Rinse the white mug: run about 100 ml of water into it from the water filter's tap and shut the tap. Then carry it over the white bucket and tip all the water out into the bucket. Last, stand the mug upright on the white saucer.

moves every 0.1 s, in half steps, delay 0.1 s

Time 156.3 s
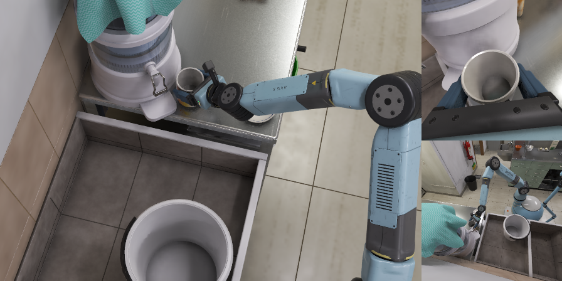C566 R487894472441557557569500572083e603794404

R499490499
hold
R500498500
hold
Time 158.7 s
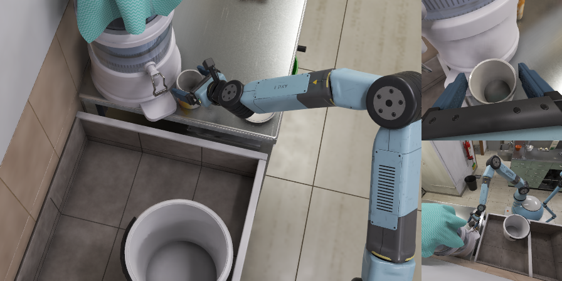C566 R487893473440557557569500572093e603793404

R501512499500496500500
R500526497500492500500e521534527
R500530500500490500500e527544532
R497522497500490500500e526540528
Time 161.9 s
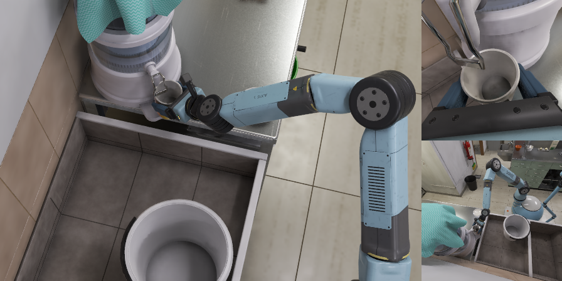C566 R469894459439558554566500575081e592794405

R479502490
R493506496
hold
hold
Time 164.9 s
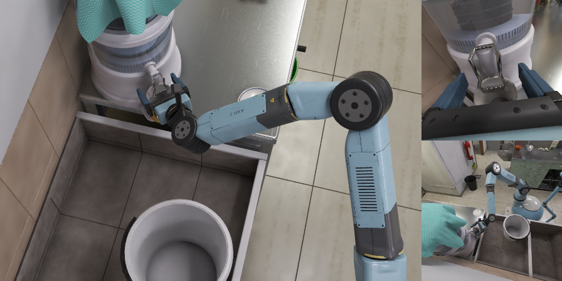C566 R465879462456535583588500547088e584797406

R501496499500500500460
R500496497500500500460
R499498499
hold
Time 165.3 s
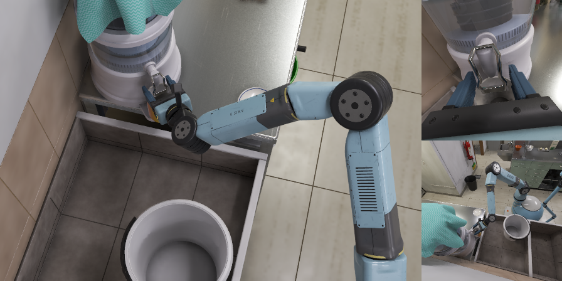C566 R465879462456535583588500547052e584797406

hold
hold
hold
R503498494493500496500
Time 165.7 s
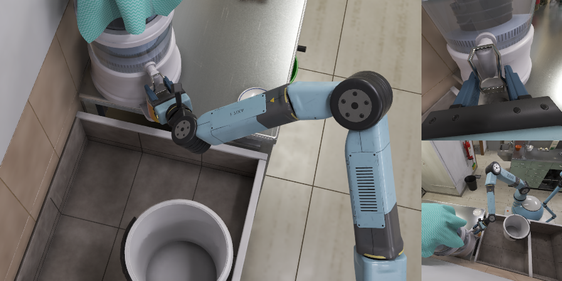C566 R465879462456535583588500547046e584797406

R506498486480500489500
R508496480469500483500
R508494480467500482500e503460466
R508492480467500482500e503468472
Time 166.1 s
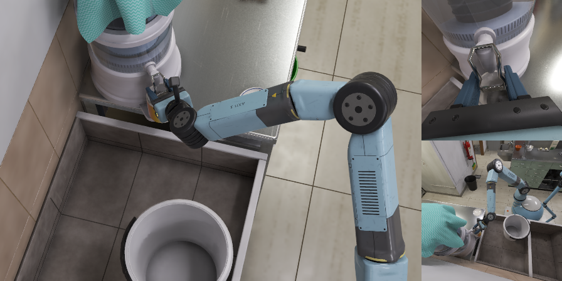C566 R467880459460555574588500547045e584790400

R510490482467500482500e503476477
R510486482466500483500e504486487
R508486483466502483500e507500501
R508484483466502483500e507512513
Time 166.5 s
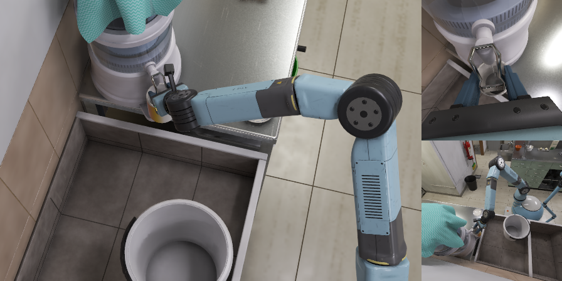C566 R469878455469576557588500548045e585787397

R507484484467502482500e504522521
R507482484467500482500
R506482486466500483500
R503484489472500486500
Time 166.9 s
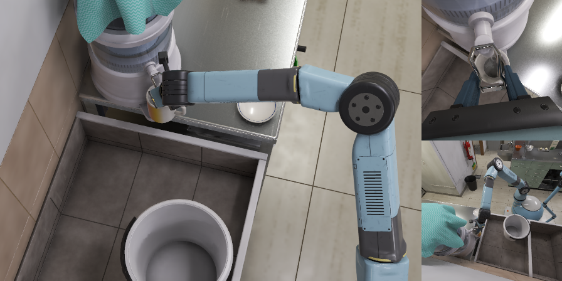C566 R471876451481592536588500548045e586792402

R500490494
hold
hold
hold
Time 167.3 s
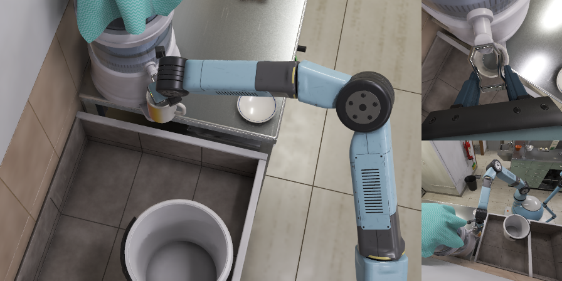C566 R471875451484594530588500548045e585794403

hold
hold
hold
hold
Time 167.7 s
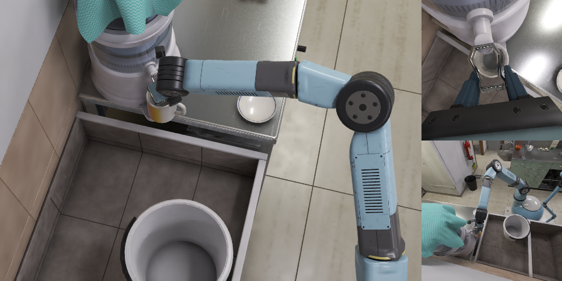C566 R471875451484594530588500548045e585794403

hold
hold
hold
hold
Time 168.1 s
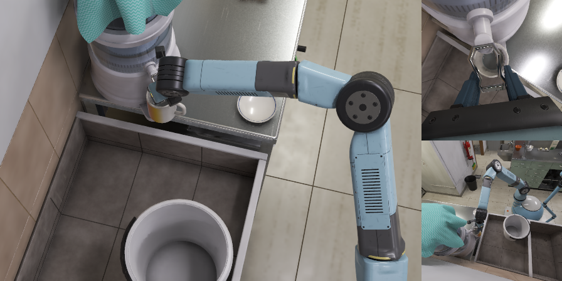C566 R471875451484594530588500548045e585794403

hold
hold
hold
hold
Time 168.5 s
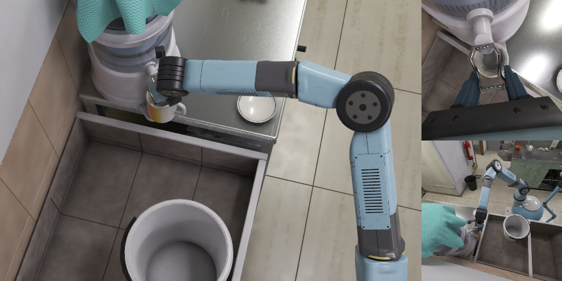C566 R471875451484594530588500548045e585794403

hold
hold
hold
hold
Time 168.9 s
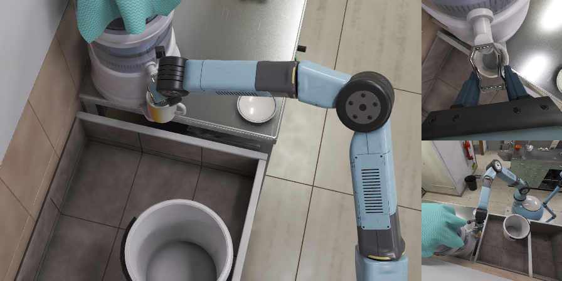C566 R471875451484594530588500548045e585794403

hold
hold
hold
hold
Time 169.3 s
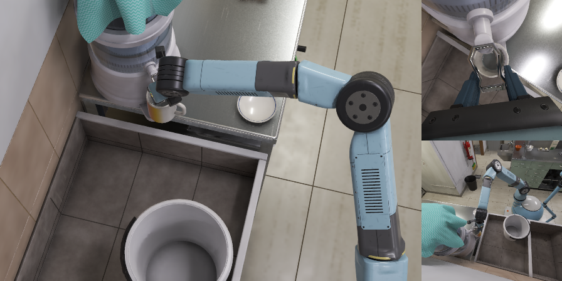C566 R471875451484594530588500548045e585794403

hold
hold
hold
hold
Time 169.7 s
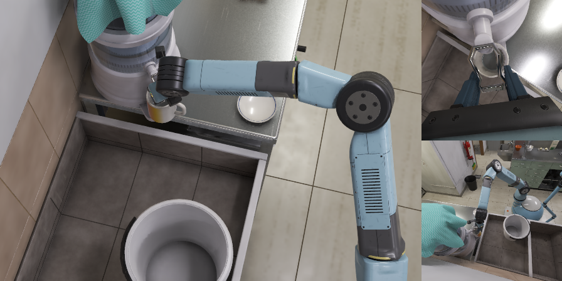C566 R471875451484594530588500548045e585794403

hold
hold
hold
hold
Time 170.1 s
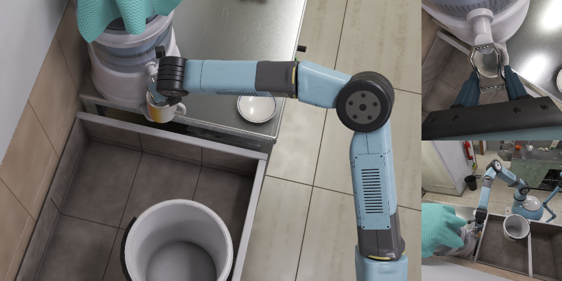C566 R471875451484594530588500548045e585794403

hold
hold
hold
hold
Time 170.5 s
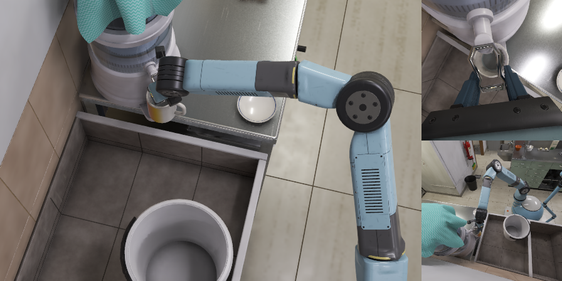C566 R471875451484594530588500548045e585794403

hold
hold
hold
hold
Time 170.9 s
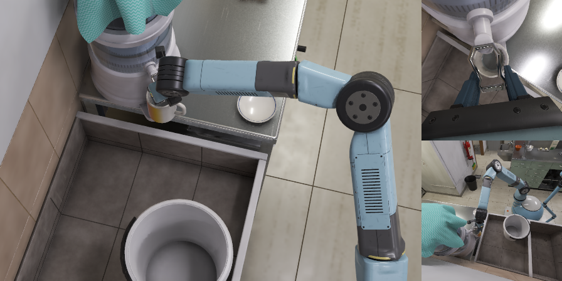C566 R471875451484594530588500548045e585794403

hold
hold
hold
hold
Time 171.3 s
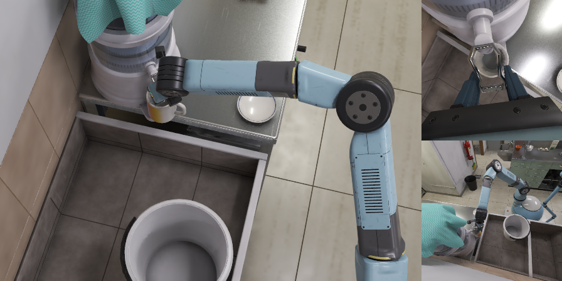C566 R471875451484594530588500548045e585794403

hold
hold
hold
hold
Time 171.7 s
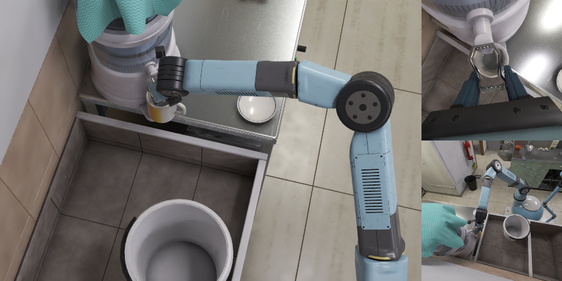C566 R471875451484594530588500548045e585794403

hold
hold
hold
hold
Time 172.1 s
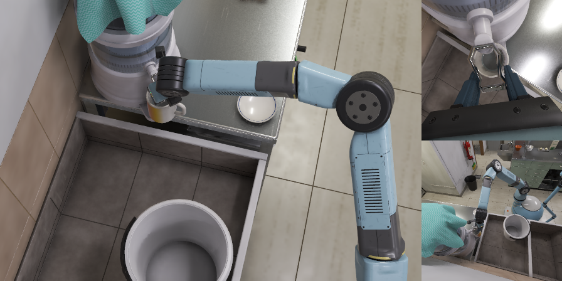C566 R471875451484594530588500548045e585794403

hold
hold
R496496501501500501500
R496500507513502507500
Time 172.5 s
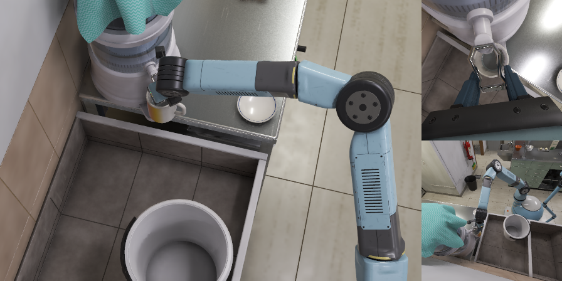C566 R471875451484594530588500548045e585794403

R492506511525502514500
R490506516531500517500
R490506516531500517500
R490504516533500515500e493476476
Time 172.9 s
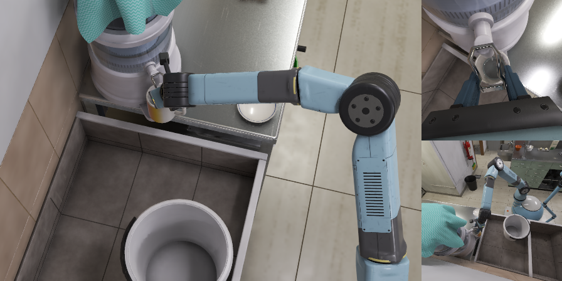C566 R470877453474584548588501547045e585788398

R490504516533500515500
R490502518531500514500
R492500517531500514500
R490500518533500515500
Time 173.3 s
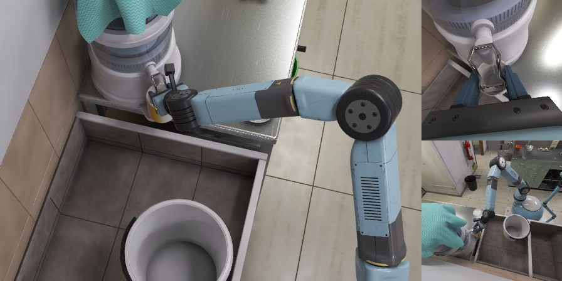C566 R468879456465567565588501547045e583785395

R490500518533500515500
R490498518531500514500
R490496516531500514500
R490496516531500514500
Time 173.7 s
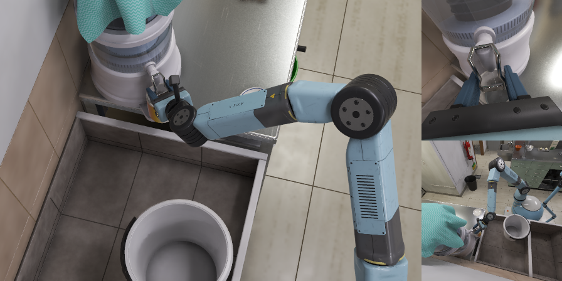C566 R466879460458546578588501547045e582789399

R490494516530500513540
R493494510520500508540
R496496504507500501540
R499502501501500499540
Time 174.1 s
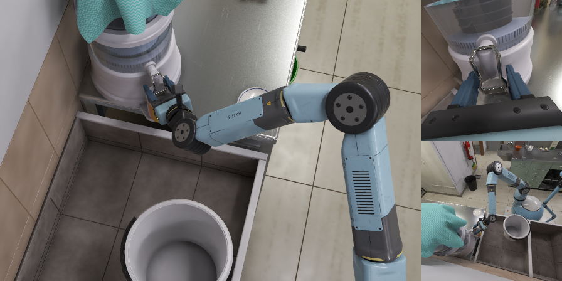C566 R465879462455531584588500547060e580794403

R500500497500500500533
hold
hold
hold
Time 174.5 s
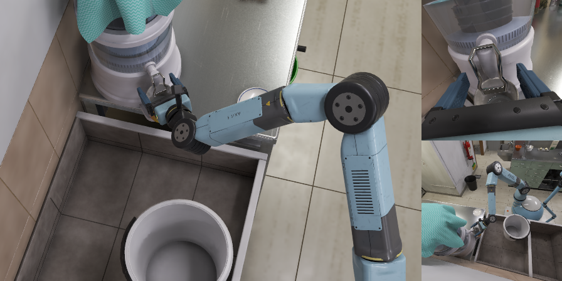C566 R465879462455531584588501547093e580795403

hold
hold
R501508496493492496500
R503518492486484492500e523496503
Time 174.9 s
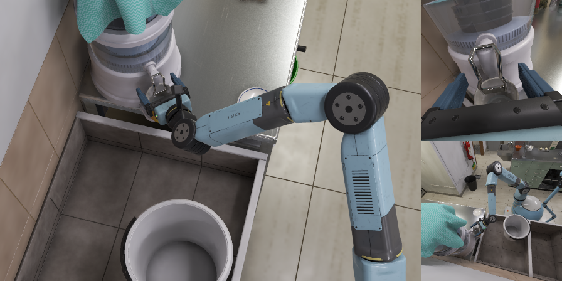C566 R465880462454534582587500549093e581794403

R503526492484480490500e528500506
R500530492486478489500e524502507
R500532492486478489500
R503530492487478490500
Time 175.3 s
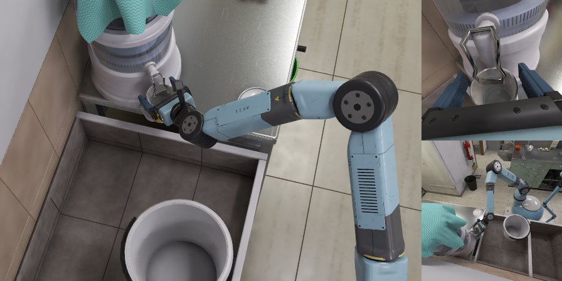C566 R465887460445546570579500561093e586794404

R503530492487478490500
R503528492489480489500
R501522493490482490500
R503516494493486493500
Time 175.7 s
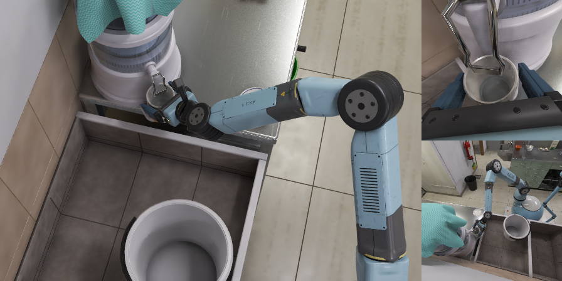C566 R466893459440555558569500572093e588794404

R503508497496492496500
hold
hold
R499498499500500500460
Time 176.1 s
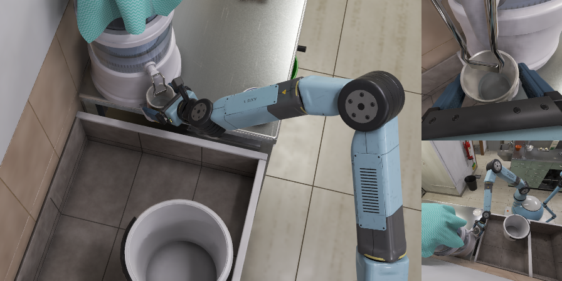C566 R466894458439557555566500575093e588794404

R499498499500500500460
R501498499500500500460
R501496499500500500460
R500496500500500500460
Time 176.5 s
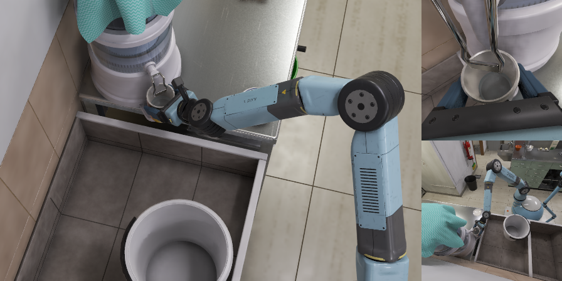C566 R466894458439557554566500575082e588794404

R499496499500500500490
R499496499500500500490
R500496497500500500490
hold
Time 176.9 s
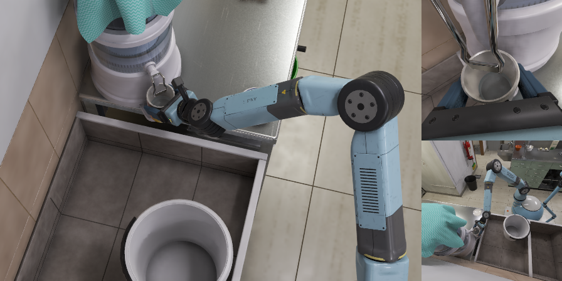C566 R466894458439557555566500575082e588794403

hold
hold
hold
hold
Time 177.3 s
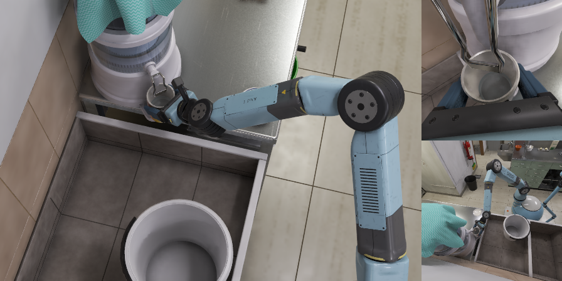C566 R466894458439557554566500575082e588794403

R500492483
R503486463
R504486442
R504490431
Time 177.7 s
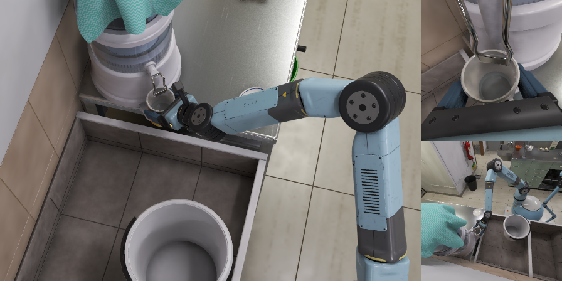C566 R467893452439557554567500575082e588791401

R503492424
R504490422500502500500
R506470429500508500500
R504444434500518500500e482446442
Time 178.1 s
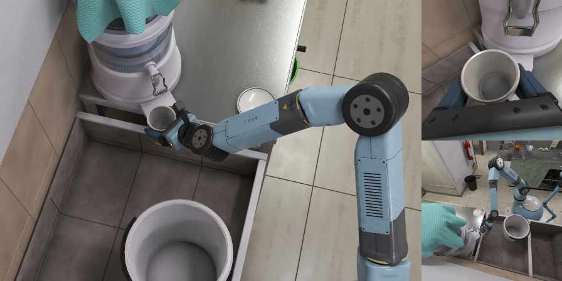C566 R467891436440557556568500573082e587785396

R503422441500528500500e472430418
R501414439500534500500
R500430424500534500500
R498454408500534500500
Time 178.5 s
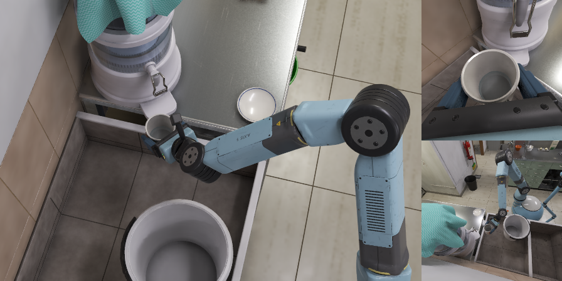C566 R468876422454558567583500556082e581771378

R497474398500532500500
R497486393500528500500e446488458
R497492390500528500500e445496468
R497492390500528500500
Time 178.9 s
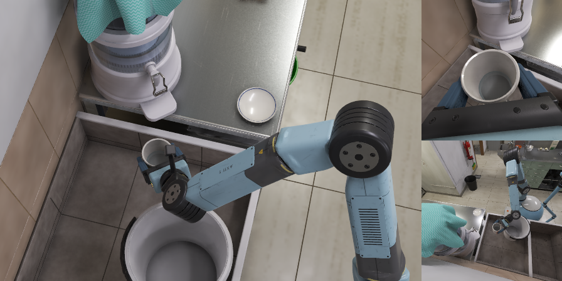C566 R468873401469558576593500538082e570768368

R496490388500528500500
R497492390500528500500
R497494390500528500500e431514473
R497494390500528500500
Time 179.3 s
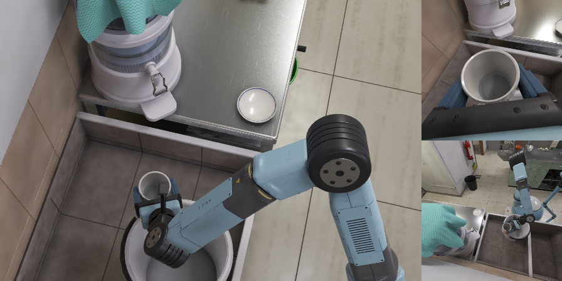C566 R467872378485557580598500518082e557768360

R497494393500528500500
R496492397500526500500
R497494418500522500500
R498494442500516500500
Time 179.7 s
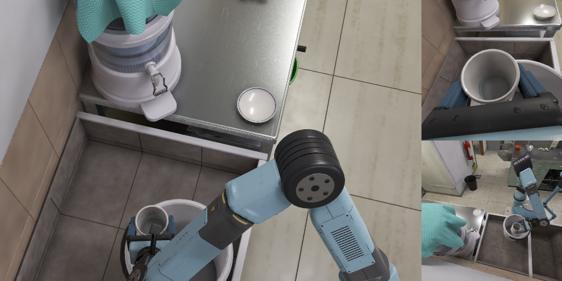C566 R467871357499557582600500500082e545771354

R499496470
hold
R499498499
hold
